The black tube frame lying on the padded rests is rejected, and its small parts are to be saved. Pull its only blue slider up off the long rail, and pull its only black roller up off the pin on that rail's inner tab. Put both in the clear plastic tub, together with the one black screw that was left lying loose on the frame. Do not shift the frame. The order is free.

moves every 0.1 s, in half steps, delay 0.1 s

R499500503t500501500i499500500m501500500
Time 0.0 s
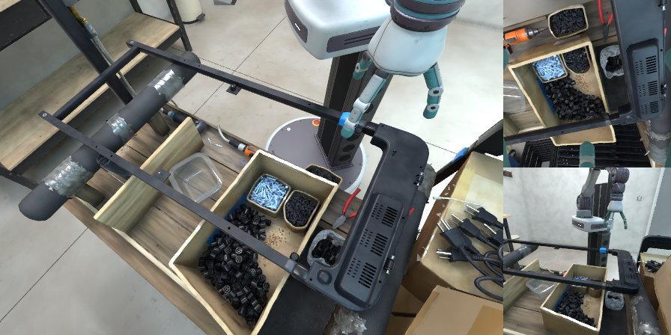C560 R542571316500600499520500402119t500431623i559534623m441534623e538488369

R485504514500498500500t500512500i490494500m510494500
R465510530502496499500
R443518547502494499500t500510499i491495499m509495499
R425526562504492498500t500506499i491495499m509495499
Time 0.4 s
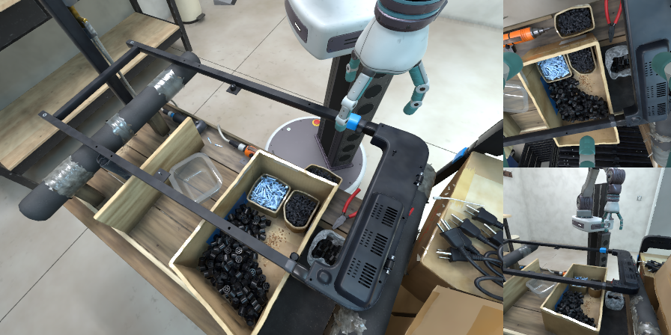C560 R537572320500600500521500402102t500442623i550529624m450529624e537487370

R415528569504492498500t500506500i490494500m510494500
R415528572505492497500t500505500i489494500m511494500
R415530572505492497500t500506500i489494500m511494500
R416530571505492496500t500507500i490494500m510494500
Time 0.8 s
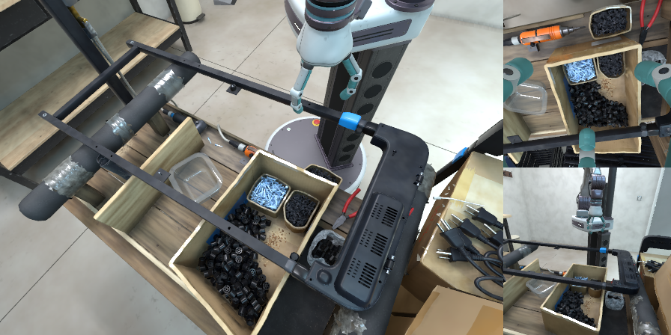C560 R522577332500600502526502404083t500449623i540523623m460523623e529484375

R416530571503492496500t500508500i490494500m510494500
R418530570503490496500t500509500i490494500m510494500
R418530570502490495500t500509500i490494500m510494500
R417530568502492495500t500512500i489494500m511494500
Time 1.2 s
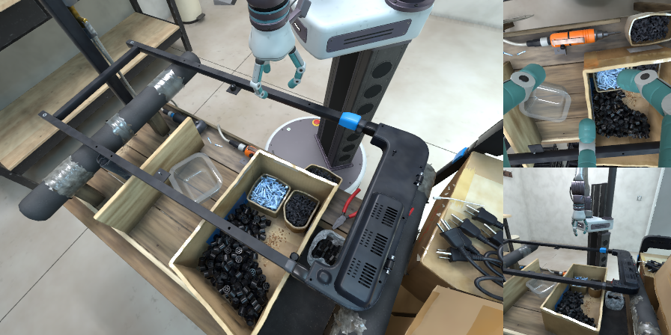C560 R504584346502600505533504406058t500458623i528516623m472516623e519483379

R417528568501492493500t500512500i489494500m511494500
R417528568501492493500t500512500i495497500m505497500
R425530565499492494500t500512500i495497500m505497500
R434534560497492495500t500505500i498499499m502499499
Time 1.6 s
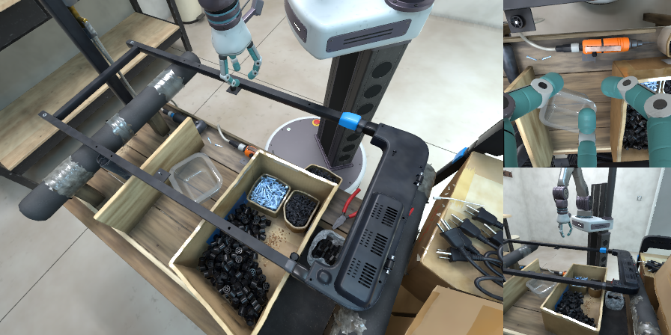C560 R484591363507600507539504408030t500474623i517510623m483510623e506486383

R451536555498494496500t500507497i487493494m513493494
R467538547498498496500t500505500i499499500m501499500
R482536537t500509497i491495495m509495495
R494532529t500517492i482490488m518490488
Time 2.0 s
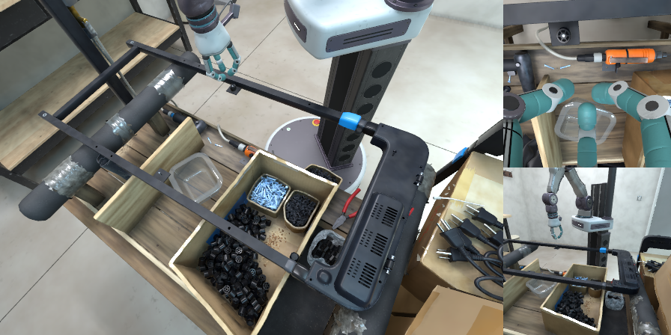C560 R474598375510599506542502409014t500482622i511506621m489506621e494491387

R499530525498498501500t500499501i505503502m495503502
R500528524
R502528523499500498500
R501526521i505503502
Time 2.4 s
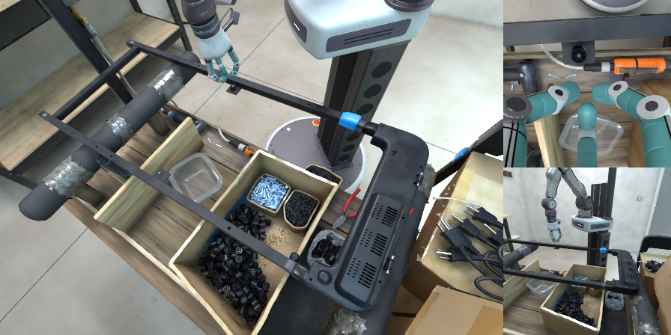C560 R473605380510599506543501410015t500485622i512507622m488507622e489495389

R501518515
R502508508
hold
hold
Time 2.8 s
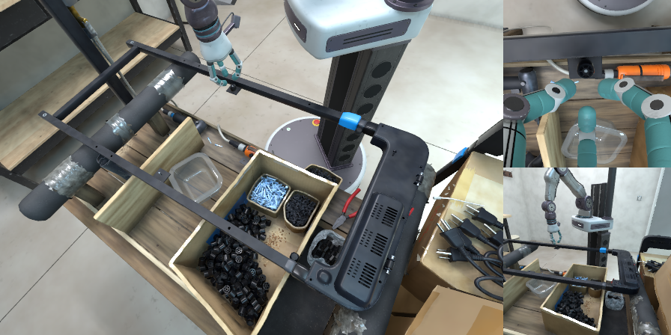C560 R473608383510599505543500410021t500483623i515509623m485509623e486498390

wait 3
R502498504
hold
hold
R501502502
R502510504
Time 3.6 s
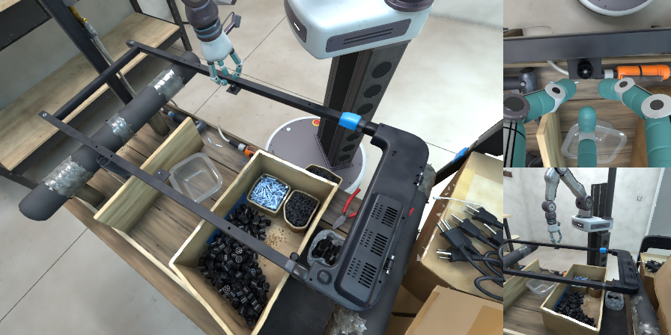C560 R474608383510599505543500410021t500483623i515509623m485509623e486497390

R503518507498500501500
R504524509498498501500
R505524506
R504522505
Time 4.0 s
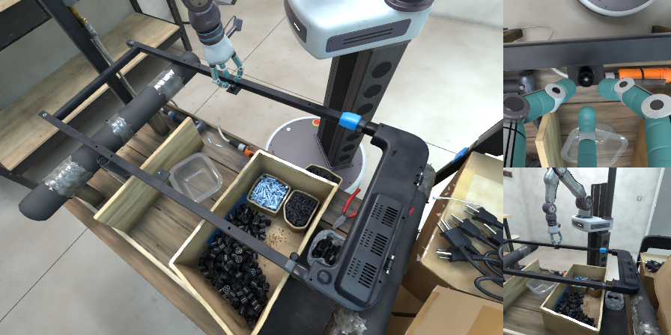C560 R474612384510599505543500410021t500483623i515509623m485509623e484500389

R502522504
R502520504
R501518502
R501510502
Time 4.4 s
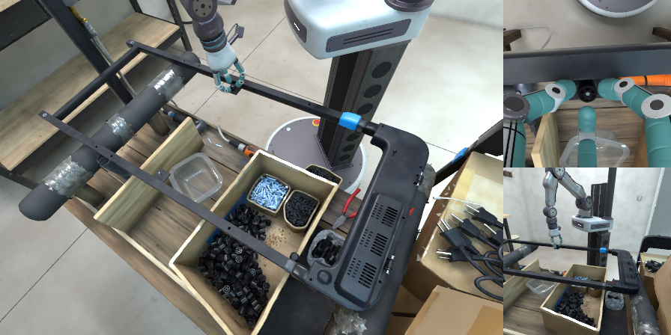C560 R475616384510599505544500410021t500483623i515509623m485509623e481504388

R501504502
hold
Rt500499501
hold
Rt500504500i496498500m504498500
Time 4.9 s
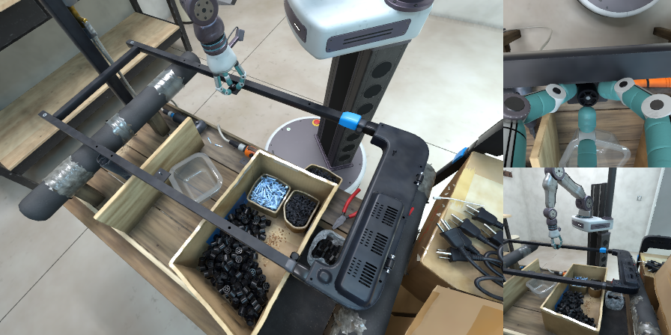C560 R475618384510599505544500410020t500483623i515509623m485509623e481505388

Rt500505500
Rt500505500i496498500m504498500
Rt500499500i501500500m504498500
Rt500499499m504498500
Rm502499500
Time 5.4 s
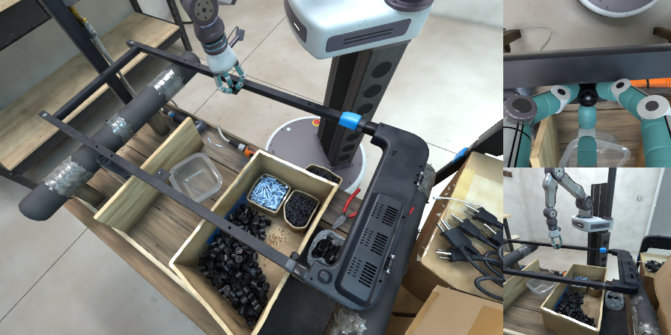C560 R475618384510599505544500410015t500486624i513508624m489506623e481505388

Rt500512495i486492493m511494493
Rt500519491i478487486m519489486
Rt500516492i481489488m517490488
Rt500517491i479488486m519489486
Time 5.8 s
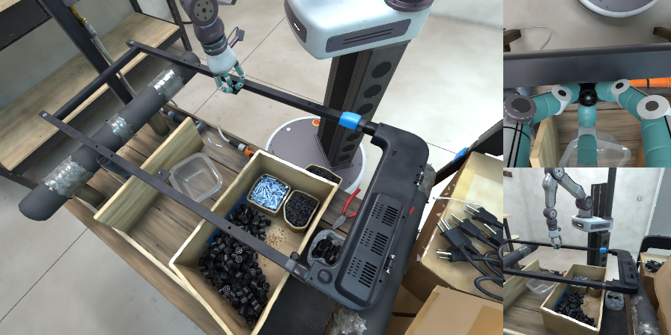C560 R474618384510599505544500410011t500488623i512507623m491505622e481505388

R503498501499500503500t500519489i476486482m521488483
R503498501496500506500m521488484
R504498503494500512500t500521488i474485481m522488483
R504496503493500514500t500523485i472484477m524486479
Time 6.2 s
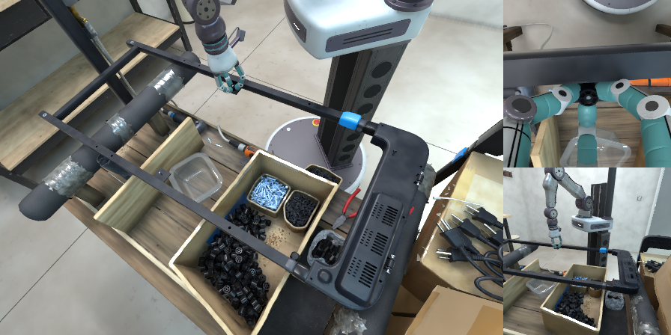C560 R474618384507600504544500410010t500488623i512507623m492505622e481505388

R501496502493500514500t500521488i474485481m521488483
R501496502493500514500t500523486i472484478m524486480
R501496502493500514500t500525483i470483474m526485476
R501496502493500512500t500527481i469482472m527485474
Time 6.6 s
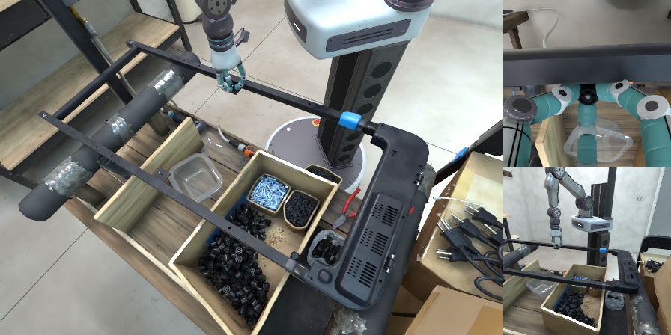C560 R474618384499600499543500410010t500488623i512507623m492504622e482503388

R501496502494500512500m527485475
Rt500526482
Rm526485475
hold
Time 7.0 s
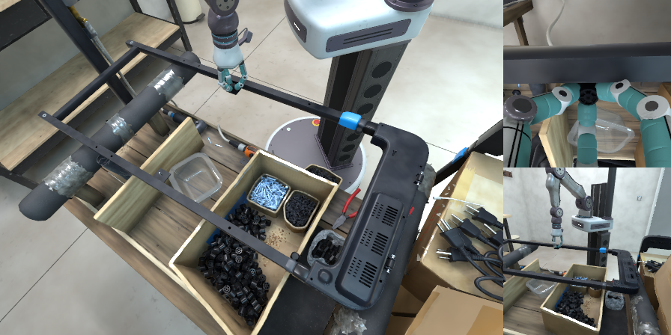C560 R474617384492600496543500410009t500488623i512507623m493504622e482502388

hold
R498492501506498488500
R496482502513498476500
R497460499511500477500
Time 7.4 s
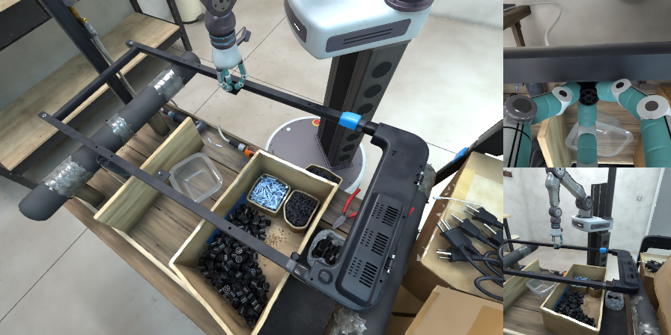C560 R474617384495600498543500410009t500488623i512507623m493504622e482502389

R494448492507502488500
R482460462502510499500t500521487i473485480m519490486
R465480430499518507500m518491487
R454496409496522511500i473484479m518491487
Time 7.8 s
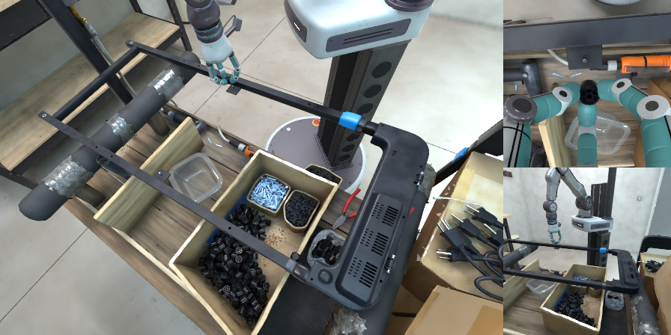C560 R472608378505600503539501408009t500488622i513507623m494504621e487497389

R451504402494524512500t500523485i470483475m521489484
R450510400492524511500t500525483i468481471m523488480
R451512402490524511500t500526482i467481469m525487479
R452518403489524510500m524487479
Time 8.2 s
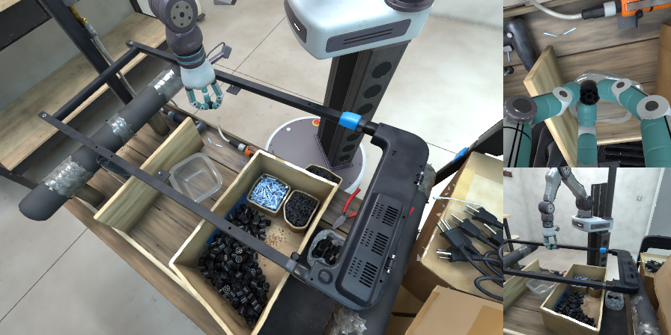C560 R461609357498600499523499403009t500488622i513507623m494504621e488502379

R452526408491522509500i467481471m524488480
R456542417490518507500i467481470m524488480
R462556429492514506500m524488480
R470572452494510505500m524488480
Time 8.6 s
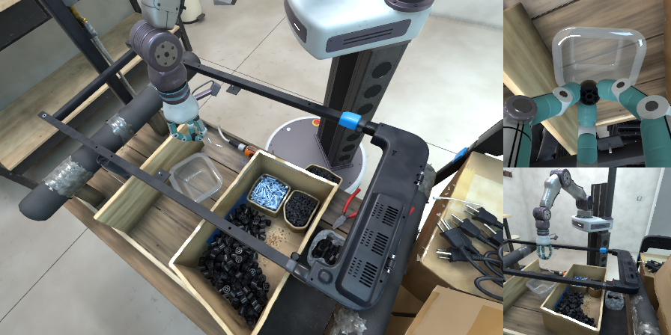C560 R452616339492600493509494401009t500489622i513507623m494504621e486515371

R480582472m524488480
R486578485m524488481
R489562492t501526482m524489481
R495536498t501526482m524489481
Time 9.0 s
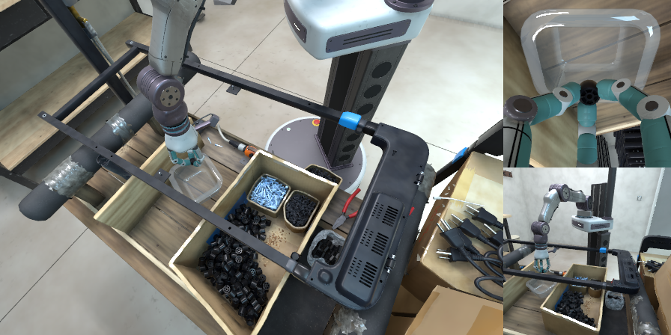C560 R448632332491599492506492400009t500489622i513507623m494504621e483532366

Rt501526482m524489481
Rt501526482m524489481
Ri467481469m524489481
R501502502t501526481m524489481
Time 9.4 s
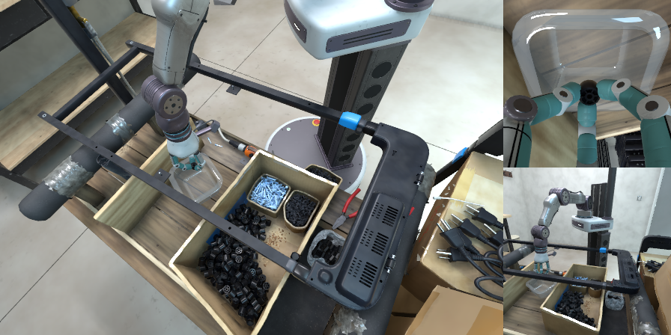C560 R447635332491599492506492401009t500489622i513507623m494504621e482537365

R499514498t501526481m524489481
R498528496t501526482m524490482
R499538494t501526482m524490482
R499542494t501526482m524490482
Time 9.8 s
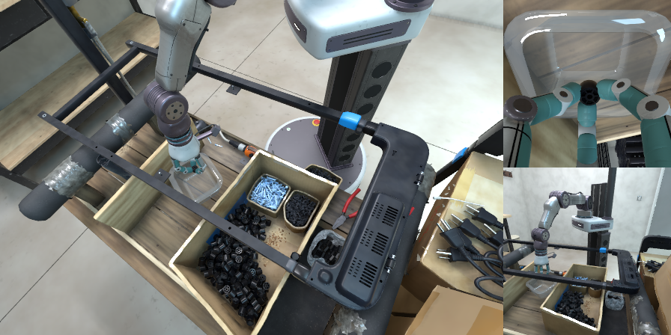C560 R447638331491599492506492400009t500489622i513507623m494504621e482540365

R499542494t501526482m524490482
R498542496498500501500t501526482m524490482
R499540498t501526482m524490482
R499536498t501526482i467480468m524490482
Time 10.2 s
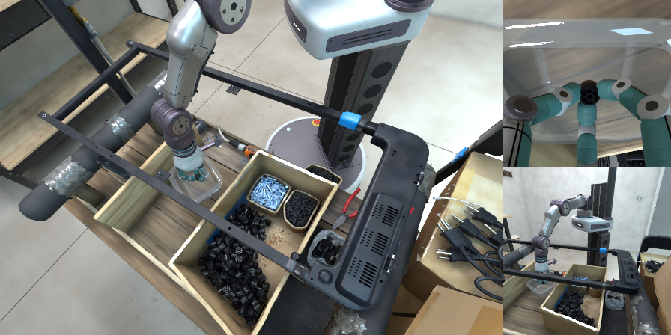C560 R446647330491599491506492401009t500489622i513507623m494504621e482551364

R499530498t501526481m524491482
R499524498t501526481m524491482
R500514500t501526482m524491483
Rt501526482m524491483
